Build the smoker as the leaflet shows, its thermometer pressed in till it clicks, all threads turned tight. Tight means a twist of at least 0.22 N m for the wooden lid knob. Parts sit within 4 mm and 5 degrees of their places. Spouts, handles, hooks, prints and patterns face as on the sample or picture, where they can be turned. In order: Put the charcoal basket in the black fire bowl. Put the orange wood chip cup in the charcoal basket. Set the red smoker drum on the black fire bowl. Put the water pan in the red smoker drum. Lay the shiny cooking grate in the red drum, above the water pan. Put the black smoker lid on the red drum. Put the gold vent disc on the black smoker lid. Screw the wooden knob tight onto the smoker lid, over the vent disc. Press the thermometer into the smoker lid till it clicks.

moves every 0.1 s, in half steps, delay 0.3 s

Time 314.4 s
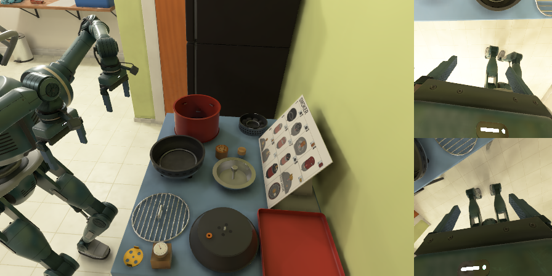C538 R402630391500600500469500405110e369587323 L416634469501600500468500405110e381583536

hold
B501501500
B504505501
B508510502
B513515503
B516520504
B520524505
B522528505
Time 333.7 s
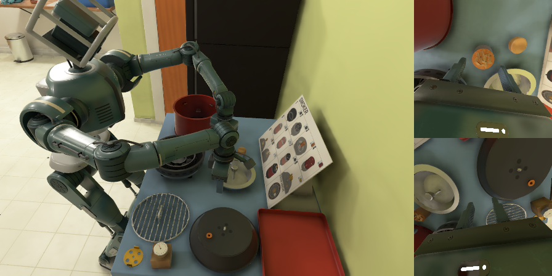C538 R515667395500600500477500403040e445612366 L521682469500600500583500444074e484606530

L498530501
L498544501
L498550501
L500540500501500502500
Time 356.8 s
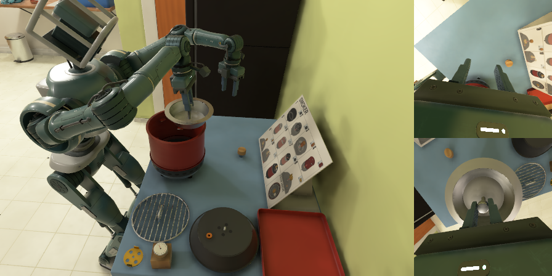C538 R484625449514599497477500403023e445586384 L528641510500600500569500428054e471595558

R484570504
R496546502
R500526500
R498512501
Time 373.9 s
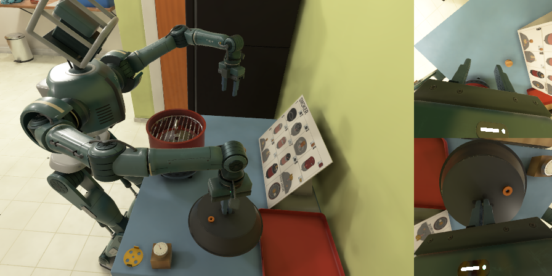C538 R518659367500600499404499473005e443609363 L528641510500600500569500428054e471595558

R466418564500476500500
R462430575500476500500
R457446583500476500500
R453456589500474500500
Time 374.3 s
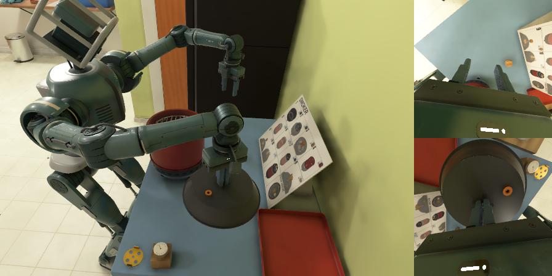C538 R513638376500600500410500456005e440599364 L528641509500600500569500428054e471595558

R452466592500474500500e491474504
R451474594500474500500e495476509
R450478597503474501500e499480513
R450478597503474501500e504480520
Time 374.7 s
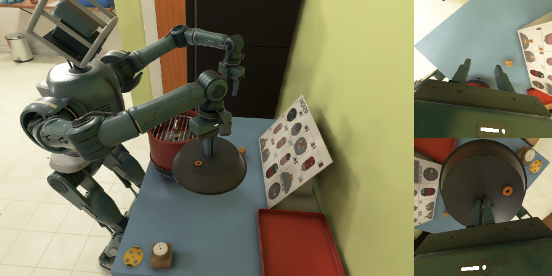C538 R504628392500600499419500441005e437593364 L528641510500600500569500428054e471595558

R452476596500476500500
R450476597500476500500
R450480597500476500500
R449484595500478500500
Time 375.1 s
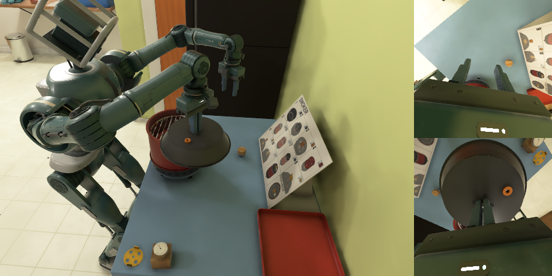C538 R493623413500600500432500426005e437588367 L528641510500600500569500428054e471595558

R450488597502478499500
R453496594503480501500e513482547
R460516575501484502500
R469530556500486500500
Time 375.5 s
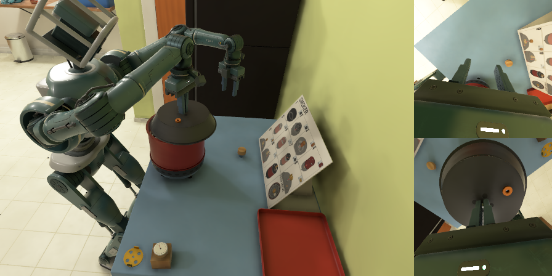C538 R480619437500600499449500414005e439584375 L528641510500600500569500428054e471595558

R485530530500492500500
R495522509
R500512500
R502504499
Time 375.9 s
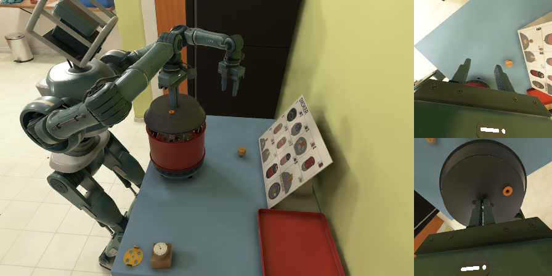C538 R473623451500600500459500409005e443582383 L528641510500600500569500428054e471595558

hold
hold
hold
R499508498499498498500
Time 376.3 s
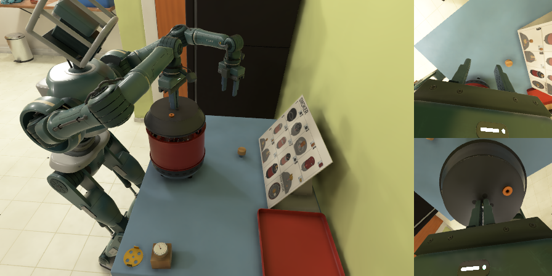C538 R472627452500600500459500409005e444583383 L528641510500600500569500428054e471595558

R498520496
R498524496
R501522497
R500516500
R498512501
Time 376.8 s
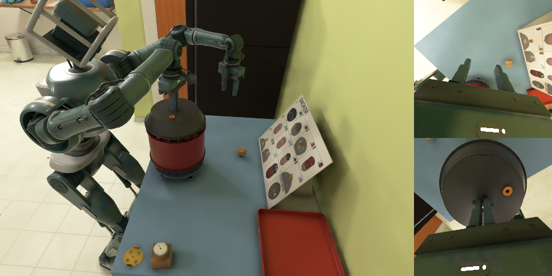C538 R472629452501600500460500408005e444584382 L528641510500600500569500428054e471595558

R500504500
R499502498
hold
hold
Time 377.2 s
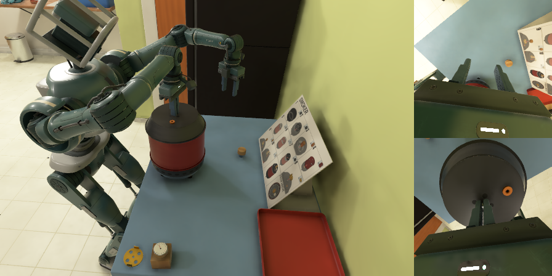C538 R472633452501600500460500408005e445587382 L528641510500600500569500428054e471595558

R500496500500500500500
hold
hold
hold
R500500500500500500513
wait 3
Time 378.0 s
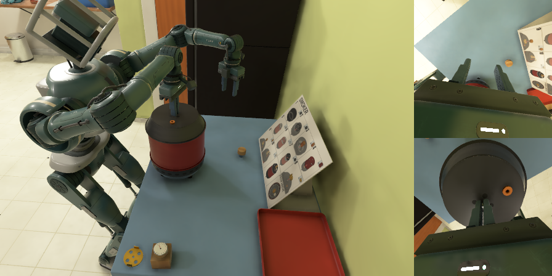C538 R472634452500600500460500408005e445587382 L528641510500600500569500428054e471595558

R500494500
R499476498
R496458491
R489444470499498498500
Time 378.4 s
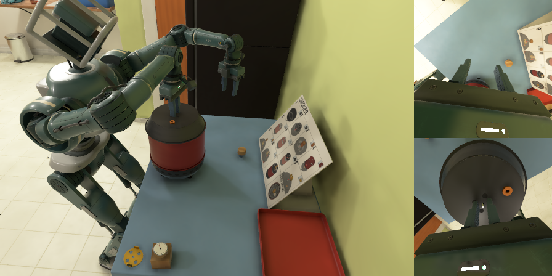C538 R472633452500600500460500408018e445587382 L528641510500600500569500428054e471595558

R485448443499496498500
R477476419500496500500
R474504402499496503540e456516416
R472524397499494503540e450526412
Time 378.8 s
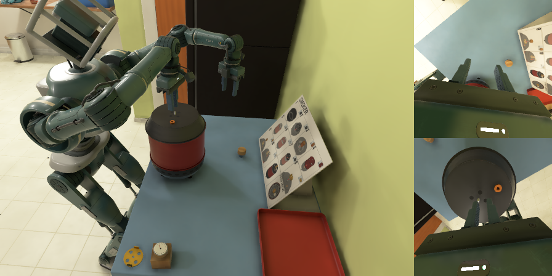C538 R471624447502600500461500408018e442584380 L528641510500600500569500428054e471595558

R473534399500494500540e447536414
R474540402500494500540e443542420
R474540402498494501539
R474542402498494501500
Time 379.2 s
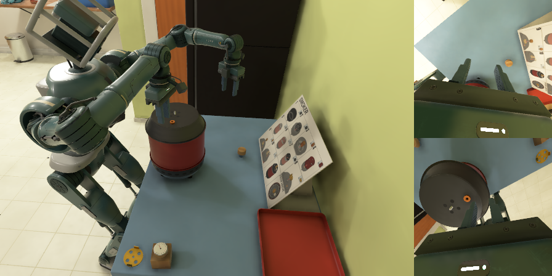C538 R465625426501600500465500406032e433587363 L528641510500600500569500428054e471595558

R473542405
R472542403499496503500
R474540402499494503500e420542453
R474540402500494500500e412538461
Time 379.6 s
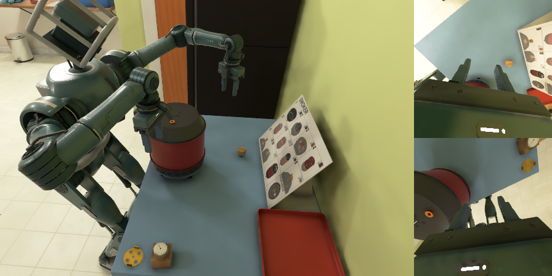C538 R460634404501600500469500405068e419597346 L528641510500600500569500428054e471595558

R475544404500494500500
R476548406498494501500
R475552411498494501500
R478560416500494500500
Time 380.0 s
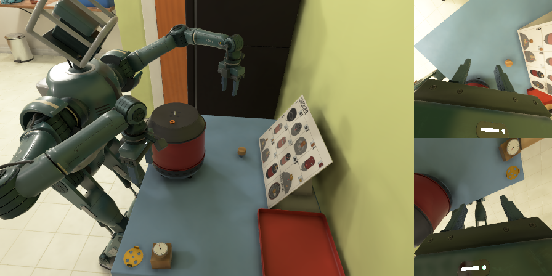C538 R454643383501600500473500404076e401607335 L528641510500600500569500428054e471595558

R480572422500494500500
R482582432498494501500
R485588443498494501500
R488596455
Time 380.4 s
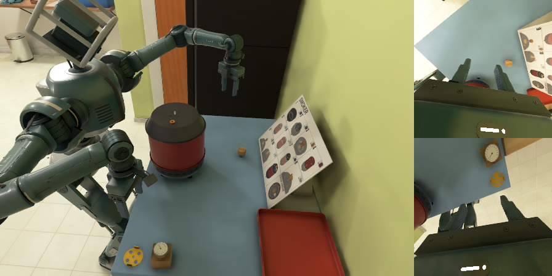C538 R449656364501600500477500403076e384616332 L528641510500600500569500428054e471595558

R491596467499496498500
R496586480499496498500
R498568490
R501546497500498500500
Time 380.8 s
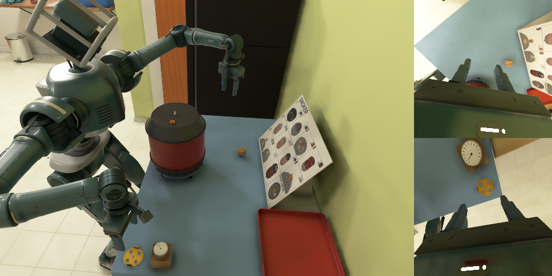C538 R446677352500600500481500402076e374621332 L528641510500600500569500428054e471595558

R500524500
R500510500
R500504500
hold
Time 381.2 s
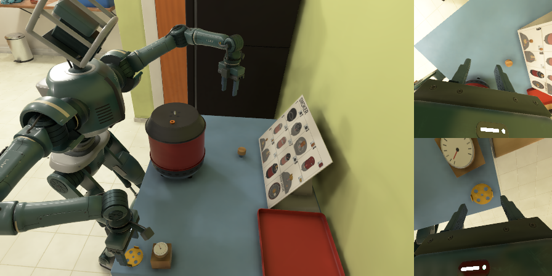C538 R446690350500600500483500401076e373623332 L528641510500600500569500428054e471595558

hold
R504510500
R507524501
R507534501
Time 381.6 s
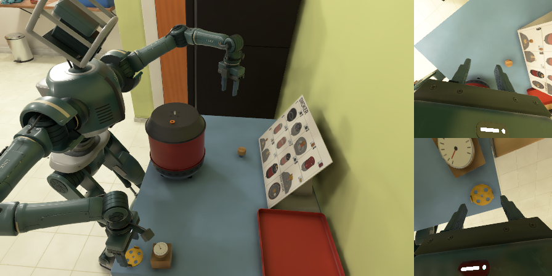C538 R446691350500600500483500401076e373623332 L528641510500600500569500428054e471595558

R504538500498502501500
R501534502
R500522500500500500500
R500510500
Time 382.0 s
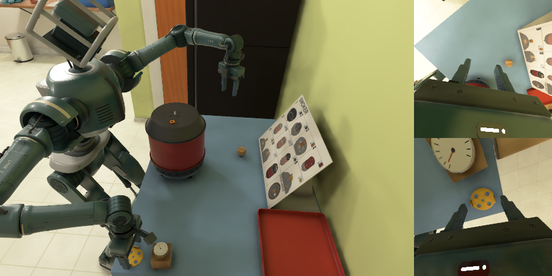C538 R447696350500600500483500401076e375623332 L528641510500600500569500428054e471595558

hold
hold
R500500500500500500460
R500500500500500500460
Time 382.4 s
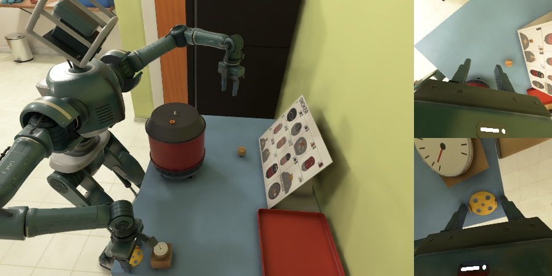C538 R447701350500600499483500402076e377624331 L528641510500600500569500428054e471595558

R500500500500500500460
R500500500500500500460
R500500500500500500490
R500500500500500500490
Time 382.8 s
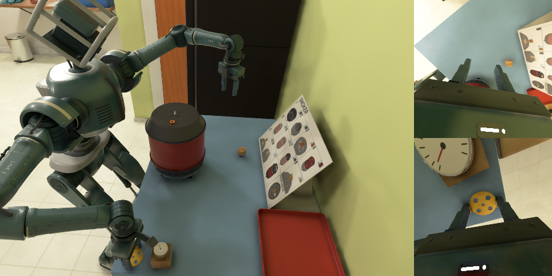C538 R447701350500600499483499402062e377624331 L528641510500600500569500428054e471595558

R500500500500500500490
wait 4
R500484500
R501464502
R502438506
R502420510500498500500
R504408520
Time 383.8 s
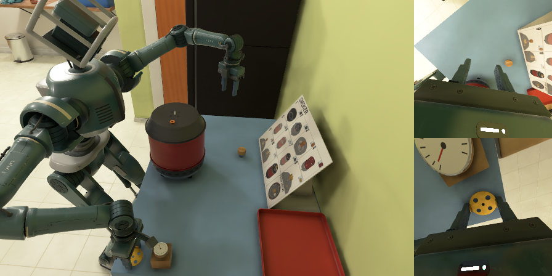C538 R447699350500600500483500402059e377624331 L528641510500600500569500428054e471595558

R508402529501498502500e513480499 Le500500500
R513406540501498502500
R515410550500498500500
R515418561
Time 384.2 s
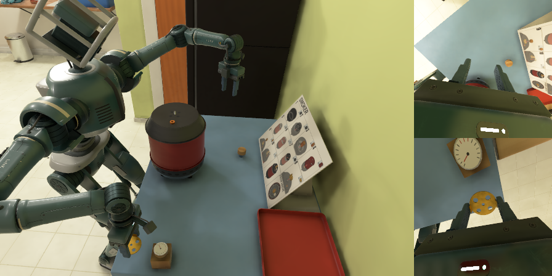C538 R448683353501600499484499401059e375622332 L528641510500600500569500428054e471595558

R518424568500498500500
R519432577
R521440580501498502500
R522446584503496501500e572460517
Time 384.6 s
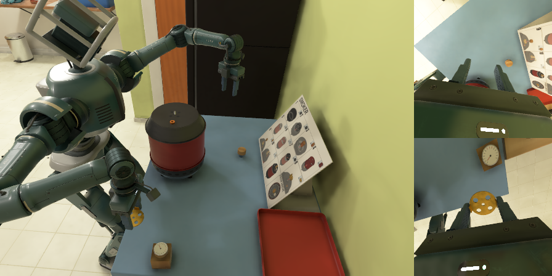C538 R450663363500600499485499401059e383617331 L528641510500600500569500428054e471595558

R524450588
R523450590500498500500
R523450590500498500500
R524452588502498499500
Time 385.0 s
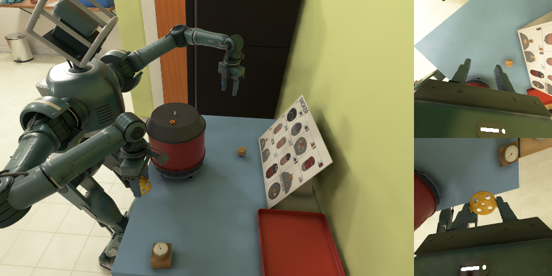C538 R455649381499600499487499401059e398610334 L528641510500600500569500428054e471595558

R524452588502498499500e567454550
R522452588499498498500e563450558
R523450590499496498500e561454563
R523450590e557456567
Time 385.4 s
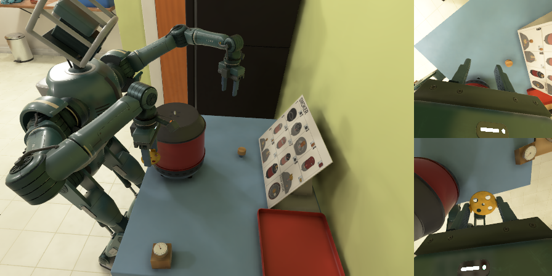C538 R459639398499600499488499401059e416601342 L528641510500600500569500428054e471595558

R523452590502498499500e552458572
R523456590502498499500e547462576
R524460592e543466582
R524472594500498500500e540472585
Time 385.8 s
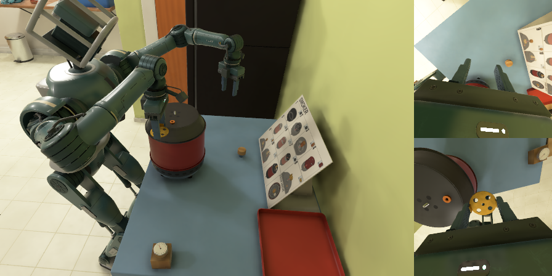C538 R464627421500600499491499400059e429591357 L528641510500600500569500428054e471595558

R524488592e535482583
R519516570502498499500e527496558
R512538543e521512528
R505538517
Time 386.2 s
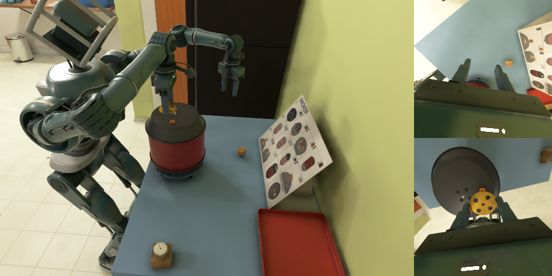C538 R469619441499600499492499400059e439583375 L528641510500600500569500428054e471595558

R502526504
R500512500
R499504498
R499502498
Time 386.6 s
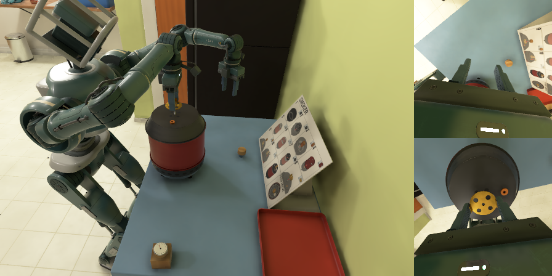C538 R472624452500600500493500400058e444584383 L528641510500600500569500428054e471595558

hold
hold
hold
R502502499
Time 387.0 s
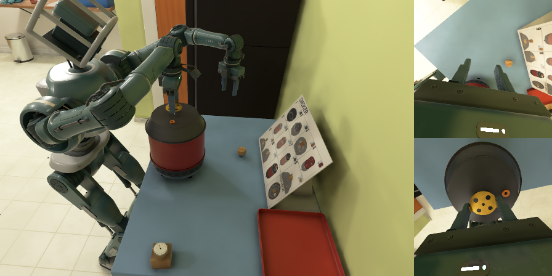C538 R472626452500600500493500400058e444585383 L528641510500600500569500428054e471595558

R502506499
R502510499
R502512499497498499500
R503512501
R503510501500500500500
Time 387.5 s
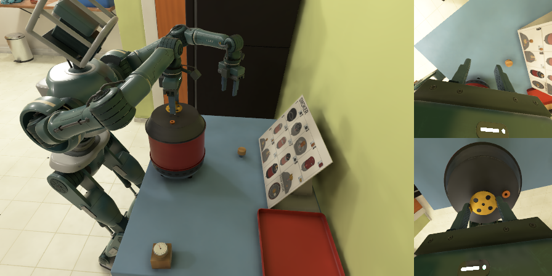C538 R472627452500600500493500400058e444585383 L528641510500600500569500428054e471595558

R500510500
R500512500
R500512500
R500510500
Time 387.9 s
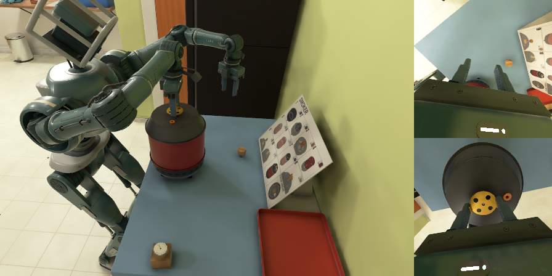C538 R473630452500600499493499400058e445586383 L528641510500600500569500428054e471595558

R500510500
R500510500
hold
hold
